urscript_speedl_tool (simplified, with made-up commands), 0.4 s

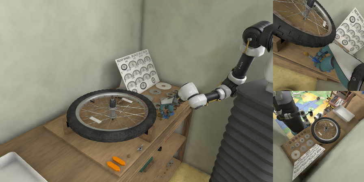R 194 622 932, -1 100 1, -76 -1 64, 9, tips 16 33 124, 24 56 125, 7 57 125, -10 43 56, -22 42 51. Base. Camera 1477, 2 45 89, 100 -4 0

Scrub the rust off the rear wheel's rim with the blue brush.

speedl(in_tool([0.004, -0.001, 0.072, 0.01, 0.01, 0.01]), a=5)
rq_move(255)
set_thumb([0.000, 0.000, 0.000])
set_index([0.000, 0.000, 0.000])
set_middle([0.000, 0.000, 0.000])
set_ring([0.000, 0.000, 0.000])
set_little([0.000, 0.000, 0.000])
set_base([0.000, 0.000, 0.000])
